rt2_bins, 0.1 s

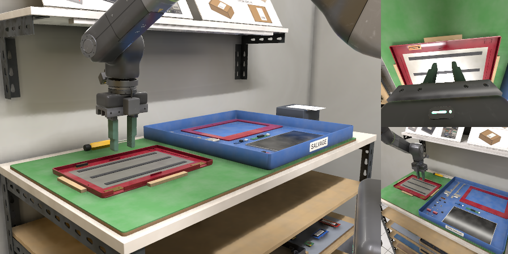R 676 -153 859, 6 -2 -100, -34 -94 0, 36. Base. Camera 179 532 1064, 42 -89 -20, -91 -42 0

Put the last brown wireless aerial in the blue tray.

0 140 139 124 128 127 128 172 128 128 128
